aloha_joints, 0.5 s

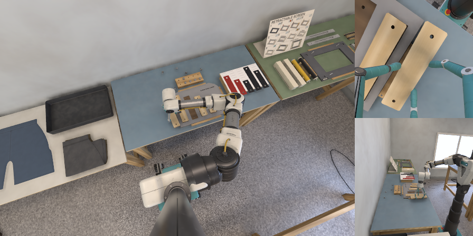R joints 61 41 -87 118 63 -86 -17, 471 -108 50, 0 0 -100, -7 100 0, 69, tips 0 -37 200, 38 20 199, -37 21 200. Torso joints 497. Base. Camera 30 -23 1136, 34 -11 -93, -30 -95 0
[1.072, 0.712, -1.515, 2.054, 1.103, -1.506, -0.293, 0.39, 0.000, -0.037, 0.200, 0.038, 0.020, 0.199, -0.037, 0.021, 0.200, 0.497, 0.000, 0.000, 0.000]

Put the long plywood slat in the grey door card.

[1.088, 0.945, -1.483, 2.019, 1.179, -1.425, -0.515, 0.31, 0.000, -0.025, 0.198, 0.035, 0.013, 0.199, -0.032, 0.012, 0.199, 0.497, 0.000, 0.000, 0.000]
